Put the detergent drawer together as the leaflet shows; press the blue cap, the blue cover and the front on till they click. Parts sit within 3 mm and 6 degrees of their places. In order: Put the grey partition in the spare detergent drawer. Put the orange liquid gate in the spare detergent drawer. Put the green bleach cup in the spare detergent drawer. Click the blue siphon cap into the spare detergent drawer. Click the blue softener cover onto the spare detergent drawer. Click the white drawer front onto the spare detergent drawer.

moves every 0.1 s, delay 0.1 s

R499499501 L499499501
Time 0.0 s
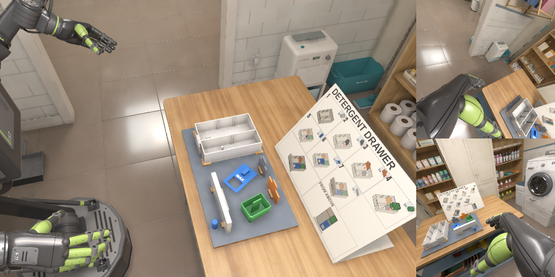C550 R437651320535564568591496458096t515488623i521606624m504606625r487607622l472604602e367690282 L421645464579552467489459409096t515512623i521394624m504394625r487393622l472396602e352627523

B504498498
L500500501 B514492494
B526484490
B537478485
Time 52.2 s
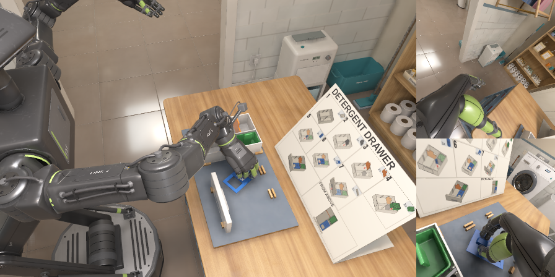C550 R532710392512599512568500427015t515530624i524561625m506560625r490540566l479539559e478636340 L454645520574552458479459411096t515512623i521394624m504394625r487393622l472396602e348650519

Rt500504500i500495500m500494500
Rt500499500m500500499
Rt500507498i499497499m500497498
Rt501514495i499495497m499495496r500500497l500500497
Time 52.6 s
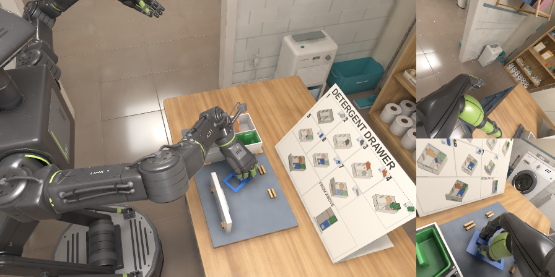C550 R532710392512598512568500427011t515531625i524557626m507557626r490540566l479539559e478636340 L454645520574552458479459411096t515512623i521394624m504394625r487393622l472396602e348650519

Rt502520494i498493497m499492497l501500497
Rt502518494r500500497
Ri498492497r500500497l501501498
Rm500491496r500500497l501500498
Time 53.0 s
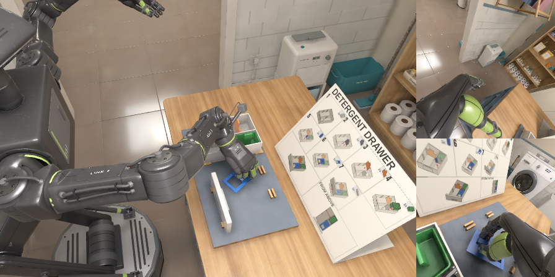C550 R532710392512599512568500427009t515533624i524557625m506557625r490540563l479539557e478636340 L454645520574552458479459411096t515512623i521394624m504394625r487393622l472396602e348650519

R500498499l500500498
R500489499r500500497l500500498
R499477499e497486499
R498466500r500501497l500501498e496481500
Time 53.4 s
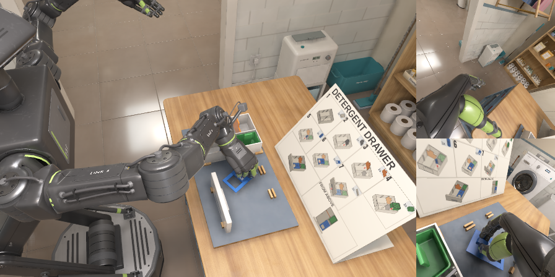C550 R532708392512599512568500427008t515533624i523557625m507557625r490540560l479540554e478635340 L454645520574552458479459411096t515512623i521394624m504394625r487393622l472396602e348650519

R496459502500502500500e495480502
R490460510501508501500e494482510
R484466519503514502500r499501499l500501499e494486522
R477480528504520503500
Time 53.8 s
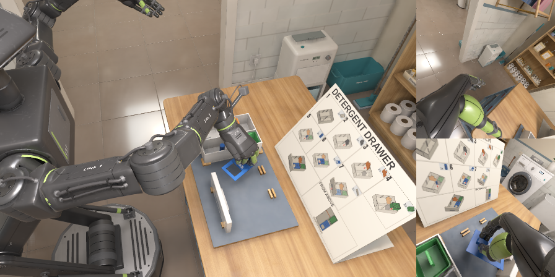C550 R530692394513598512564501423008t515533624i523557625m507557625r490541557l479541552e476627341 L454645519574552458479459411096t515512623i521394624m504394625r487393622l472396602e348651519

R473494534504523503500
R472503534504523502500r500502499l500501499
R475506529504521502500
R484512517503513501500
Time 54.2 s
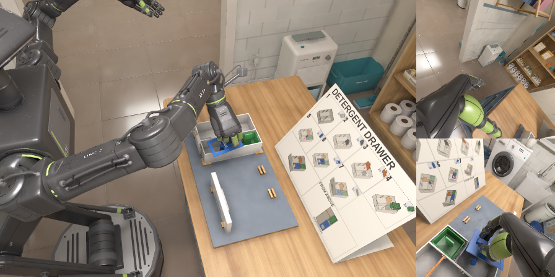C550 R519688409513598514536509407008t515533624i523557625m507557625r490542557l478542551e473627357 L454645520574552458479459411096t515512623i521394624m504394625r487393622l472396602e348650519

R493516506502506500500
R497511501
hold
R499499499
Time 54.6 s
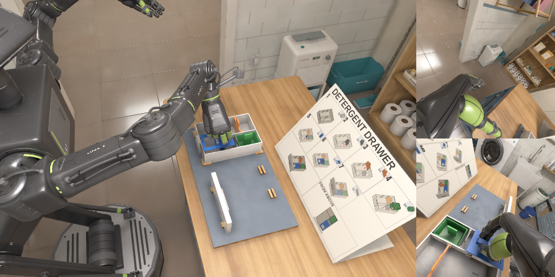C550 R515694414514598515523512403008t515533624i523557625m507557625r490543556l478542551e473632363 L454645519574552458479459411096t515512623i521394624m504394625r487393622l472396602e348650519

hold
hold
R500500499498499502500
R501501499496498503500e499510510
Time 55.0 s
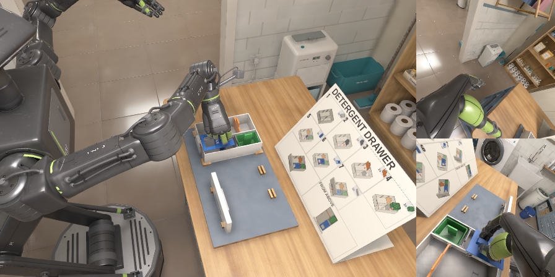C550 R515694414514598515523512403008t515533624i523557625m507557625r490543556l478542551e473632363 L454645520574552458479459411096t515512623i521394624m504394625r487393622l472396602e348650519

R500503499496499502500
R500503498e500509502
R500503498e501508500
R499503498e501508499
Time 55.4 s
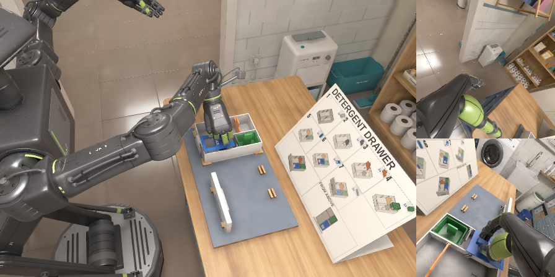C550 R515695414511599511524508403008t515533624i523557625m507557625r490543556l478542551e473636366 L454645520574552458479459411096t515512623i521394624m504394625r487393622l472396602e348650519

R499503497e501507498
R500502496500500499500e502507498
R500501498497500498500e499507505
R498502501494500498500e496509514
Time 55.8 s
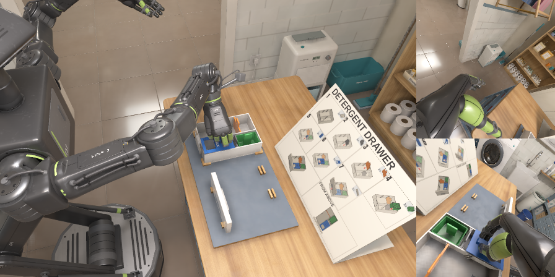C550 R516697413511599511524508403008t515533624i523557625m507557625r490543556l478542551e474639364 L454645520574552458479459411096t515512623i521394624m504394625r487393622l472396602e348650519

R498502502493500498500
R498502502493500498500
R497503500496500497500e497508508
R497505499500500497500
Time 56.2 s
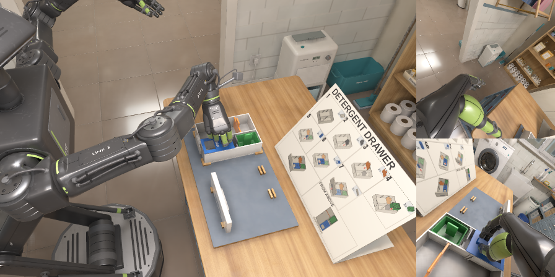C550 R515698414514599501524497403008t515533624i523557625m507557625r490543556l478542551e472642370 L454645520574552458479459411096t515512623i521394624m504394625r487393622l472396602e348650519

R498507499e501509498
R499508499t500516495e500510501
R499510499e500510502
R498512499
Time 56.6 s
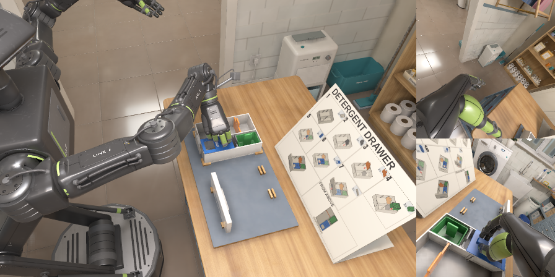C550 R515698414517598501524496403008t516533624i523557625m507557625r490543556l478542551e472644370 L454645519574552458479459411096t515512623i521394624m504394625r487393622l472396602e348651519

R499514499
R499514499
R500499499500500500500
hold
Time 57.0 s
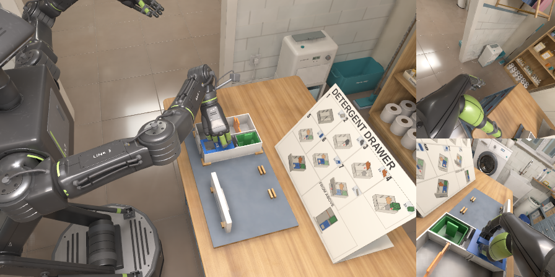C550 R515699414518598500524496403008t516533624i523557625m507557624r490543556l478542551e472646369 L453645519575552458479459411096t515512623i521394624m504394625r487393622l472396602e348650519

hold
Rt502517494
hold
R499500499
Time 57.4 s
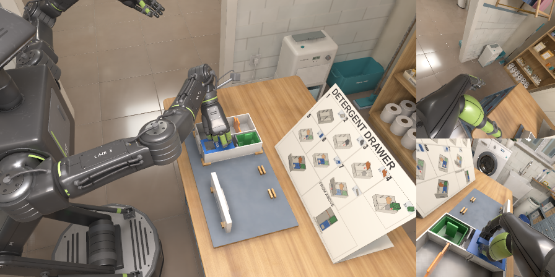C550 R515699414518598500524496403008t515533624i523557625m507557625r490543556l478542551e472645369 L454645520574552458479459411096t515512623i521394624m504394625r487393622l472396602e348650519

hold
R498498500500499501500
R498497499
R499497499
hold
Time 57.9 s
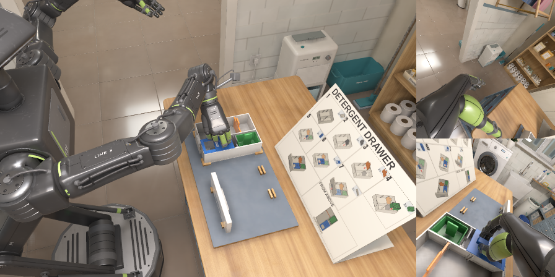C550 R515699414517599500525496403008t516533624i523557625m507557625r490543556l478542551e472645369 L454645520574552458479459411096t515512623i521394624m504394625r487393622l472396602e348650519

hold
R499496499501500500500t501515495m499492496
R499495499501500501500t500507498i500497499m500497498
R499493499500499501500t500499500i500501500m500501500
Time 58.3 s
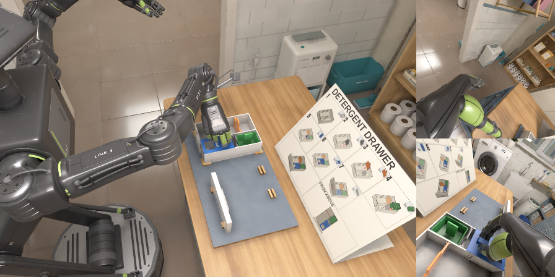C550 R515699414517599500525496403009t516533624i523557625m507557625r490543556l478542551e472645369 L454645520574552458479459411096t515512623i521394624m504394625r487393622l472396602e348650519

R498490499t500498500i500503500m500503500
R498483497500498500500t500496500i500505500m500505500
R499479492501495499500t500488500i500514500m500514500r500499502l500499501
R500484482502487498500t500490500m500513500r500498506l501498505e509479469
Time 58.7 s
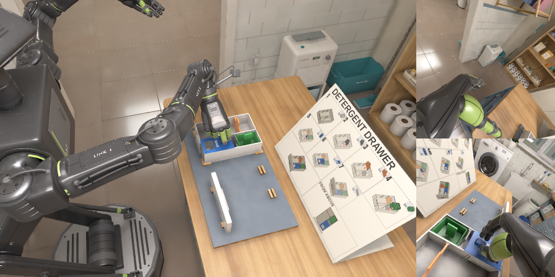C550 R515694414516599501527496404014t516531624i523560625m507560625r490543556l478542551e472643369 L454645520574552458479459411096t515512623i521394624m504394625r487393622l472396602e348650519

R499493472503479498500r500499505l501497505e511475450
R497498466503475498500r500499503l501498505
R497499465503473498500r500500502l500500503
R497500466503472498500r500500502l500500503
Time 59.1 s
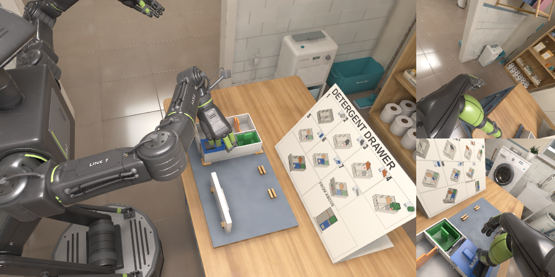C550 R515690404518598509552498415036t515521624i523572625m507572625r490541561l479539556e477634348 L454645519574552458479459411096t515512623i521394624m504394625r487393622l472396602e348651519

R497500467504472499500r500500502
R497499468504473499500r500500502
R497499467504473499500r500500502l500500501
R498500467504472499500
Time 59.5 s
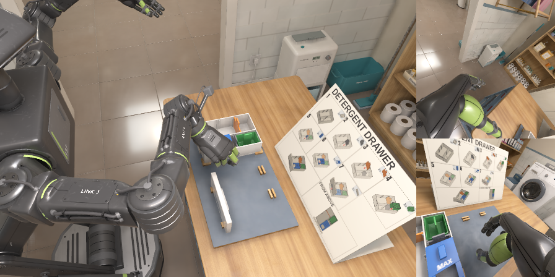C550 R513690389514596523586500449036t515521624i523572625m507572625r490541564l478539559e473634312 L454645520574552458479459411096t515512623i521394624m504394625r487393622l472396602e348651519

R498500467505472499500
R498500467505473500500r500499501
R499499468505473501500l501500500
R500499469505474501500
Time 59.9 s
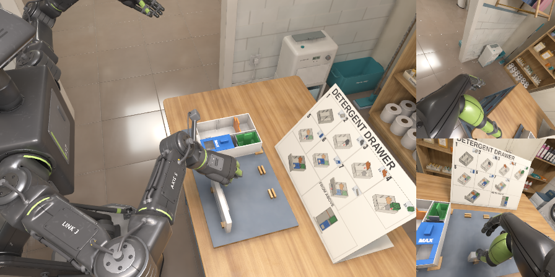C550 R512690376505595532599501484036t515521624i523572625m507573625r490541565l478539559e464639292 L454645519574552458479459411096t515512623i521394624m504394625r487393622l472396602e348651519

R500500471504476500500
R500505479504482499500
R500509486503488499500
R499506493501494500500
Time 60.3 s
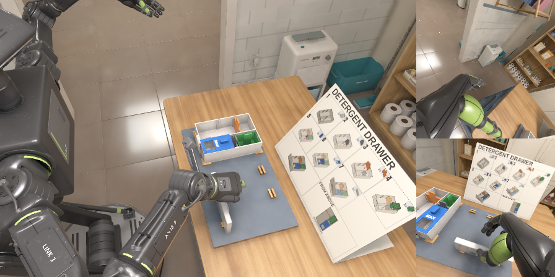C550 R512691365492592537598501518036t515521624i523572625m507573625r490540566l479539559e451644277 L454645519574552458479459411096t515512623i521394624m504394625r487393622l472396602e348651519

hold
R500500500
hold
R499500499t500505500i500496500m500496500
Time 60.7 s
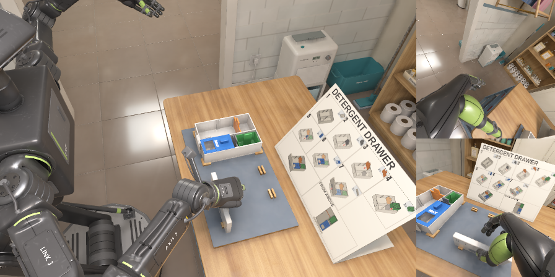C550 R512693363490592538597500523036t515521624i523572625m507573625r490540566l479539559e450645276 L454645519574552458479459411096t515512623i521394624m504394625r487393622l472396602e348651519

R498503498499500499500
R497507497i500496500m500496500
R498511498t500504500i500496500m500496500e499499499
R499514499i500496500m500496500
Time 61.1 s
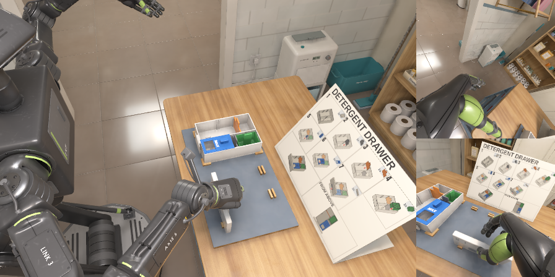C550 R511695363491593537597500523028t516525624i523568625m507569625r490540566l479539559e450646276 L454645519574552458479459411096t515512623i521394624m504394625r487393622l472396602e348651519

R500511500t499503500i500496500m500496500
R499509499t499504500i500496500m500495500
R499504499i500496500m500496500
Rt500504500i500496500m500495500
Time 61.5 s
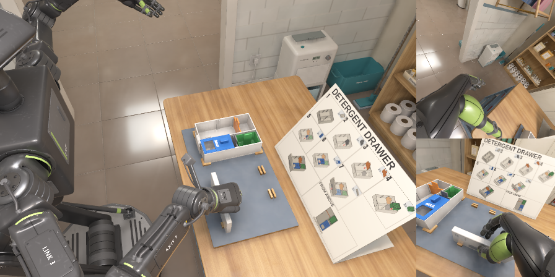C550 R511701363491593537597500523018t515529624i523563625m507563625r490540566l479539559e450646276 L454645519574552458479459411096t515512623i521394624m504394625r487393622l472396602e348651519

Rt500504500i500495500m500495500
Rt500504500i500495500m500495500
Rt500499500i500495500m499500500
Rt501504499i500499499m499498499
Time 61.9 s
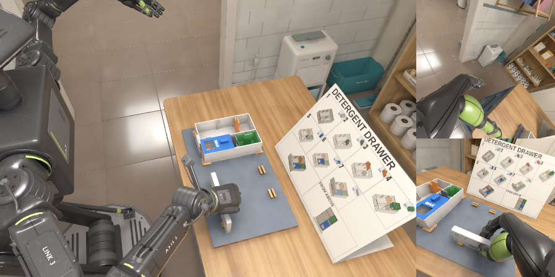C550 R511701362491593537597500523012t515531625i524559626m507559626r490540566l479539559e450646276 L454645519574552458479459411096t515512623i521394624m504394625r487393622l472396602e348651519

Rt501512496i499497498m499496497r500500498l500500498
Rt502519494i499495497m500492496r500500497
Ri499493497l501500497
Rr500500497
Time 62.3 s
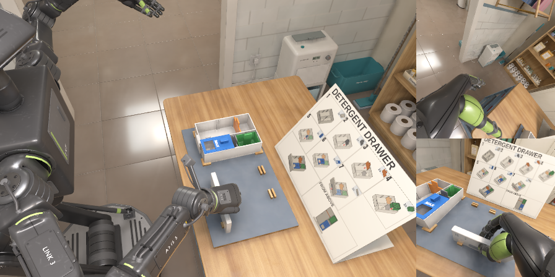C550 R511701362491593537597500523010t515533624i523559625m506559625r490540564l479539558e450646276 L454645519574552458479459411096t515512623i521394624m504394625r487393622l472396602e348651519

R500497499i499492498r500500497l501500498
R500488499l500500498
R499477500r500500497l500500498
R497465505
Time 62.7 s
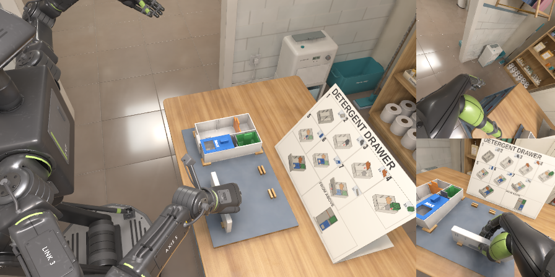C550 R512699362491593537597500523010t515533624i524558625m507559625r490540561l479539555e450646276 L454645519574552458479459411096t515512623i521394624m504394625r487393622l472396602e348651519

R494460512i498493497r500501497l500501498
R489466524
R485476536
R483488543r499501498l500501498e523485526
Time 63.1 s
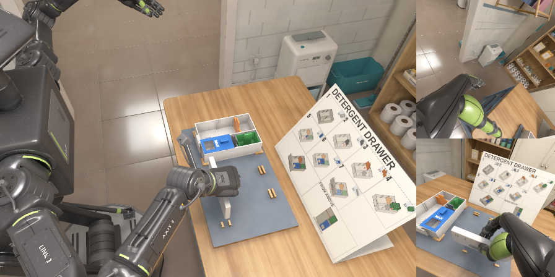C550 R508683370491593537597500523010t515533624i523558625m507559625r490541558l479540553e454640280 L454645519574552458479459411096t515512623i521394624m504394625r487393622l472396602e348651519

R482495545e524485530
R481499545
R480500545r500502499l500501499
R481499545
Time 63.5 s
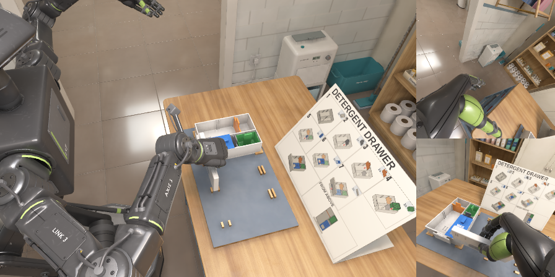C550 R502681389491593537597500523010t515533624i523558625m507559625r490541556l478541551e462636291 L454645520574552458479459411096t515512623i521394624m504394625r487393622l472396602e348650519

R481498545e521491544
R482499542e517490543
R484500538e513492540
R488505527e509498531
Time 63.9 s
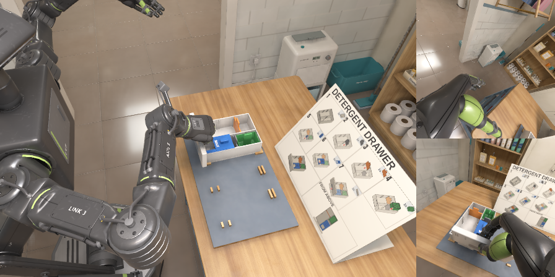C550 R494681409491592537597500523010t515533624i523558625m507559625r490543556l478542551e472632309 L454645520574552458479459411096t515512623i521394624m504394625r487393622l472396602e348650519

R492509514e506504519
R496506505
hold
hold
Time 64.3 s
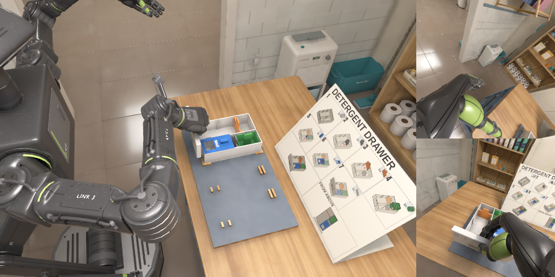C550 R490684418491592537597500523010t515533624i523558625m507559625r490543556l478542551e475632318 L454645520574552458479459411096t515512623i521394624m504394625r487393622l472396602e348650519

hold
R499499499
R500500500500500499500
R500501501
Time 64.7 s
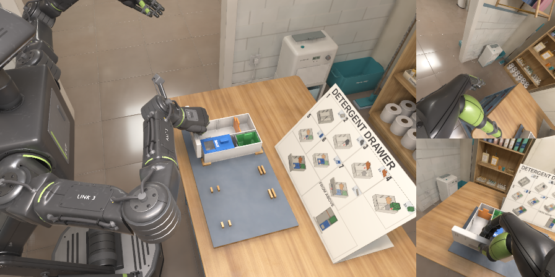C550 R490684418491592537597500523010t515533624i523558625m507559625r490543556l478542551e475632318 L454645520574552458479459411096t515512623i521394624m504394625r487393622l472396602e348650519

R500501500
R500501499
R499502499
R499504499
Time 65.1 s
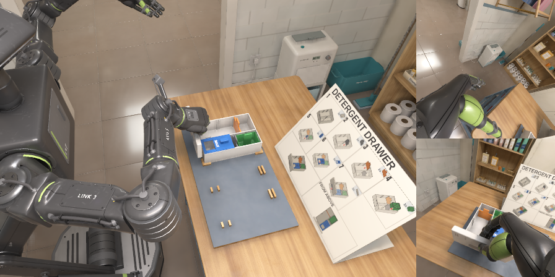C550 R491685419492593537597499523010t515533624i523558625m507559625r490543556l478542551e475633319 L454645520574552458479459411096t515512623i521394624m504394625r487393622l472396602e348650519

R499505499
R500504499
R500504499
R500504499
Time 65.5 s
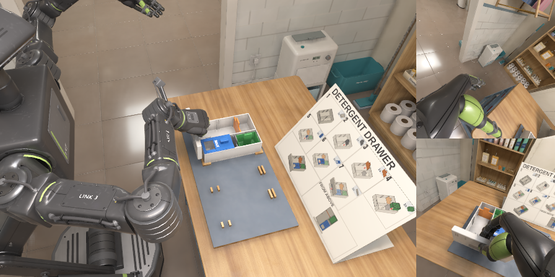C550 R491687419492592537597499523010t515533624i523558625m507559625r490543556l478542551e476634319 L454645520574552458479459411096t515512623i521394624m504394625r487393622l472396602e348650519

R500504499
R500505499
R500505499
R500504498
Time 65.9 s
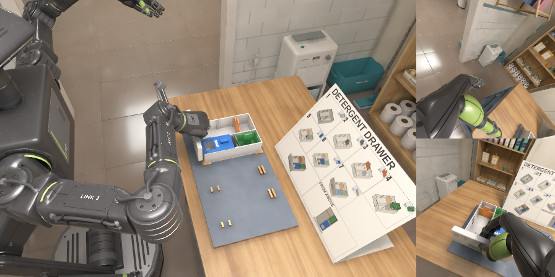C550 R491690419492593537597499523010t515533624i523558625m507559625r490543556l478542551e476636319 L454645520574552458479459411096t515512623i521394624m504394625r487393622l472396602e348650519

R500504498
R499504499
R499504499
R499504499
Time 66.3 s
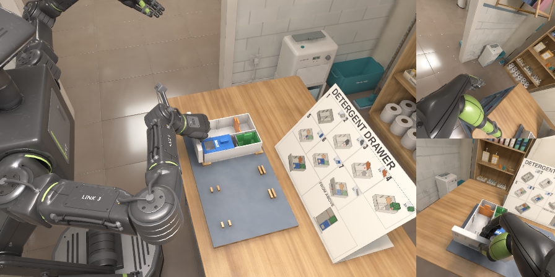C550 R491692419492593537597499523010t515533624i523558625m507559625r490543556l478542551e476637319 L454645520574552458479459411096t515512623i521394624m504394625r487393622l472396602e348650519

R499504499
R499504499
R499504498
R500504498
